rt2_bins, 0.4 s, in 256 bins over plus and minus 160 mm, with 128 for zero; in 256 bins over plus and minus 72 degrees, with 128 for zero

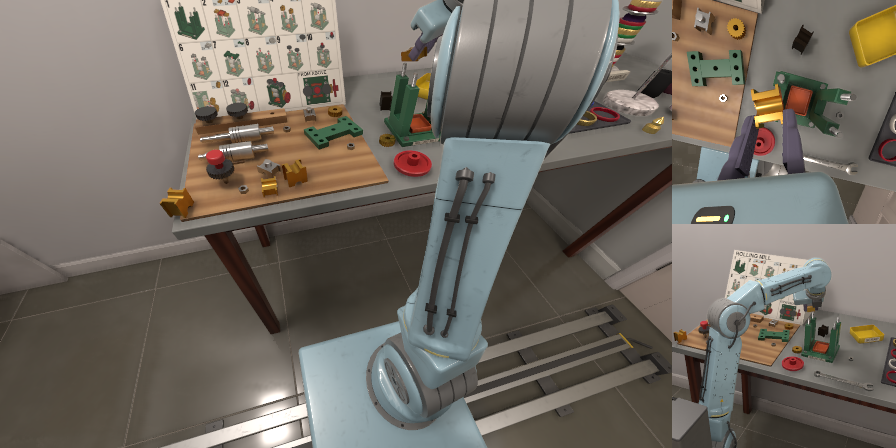R 546 -157 201, 49 12 -86, 43 -90 12, 29. Base. Camera 14 166 376, 61 -16 -78, -25 -97 0

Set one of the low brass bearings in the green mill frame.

0 126 67 118 146 112 90 251 128 128 128
